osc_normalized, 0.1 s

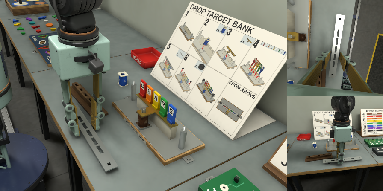R 267 -646 34, 0 0 -100, -100 0 0, 44. Base. Camera 81 -1218 506, 45 71 -54, 86 -51 6

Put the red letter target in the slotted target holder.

[0.000, -0.001, 0.024, 0.000, 0.000, 0.000, 0.51, 0.000, 0.000, 0.000]
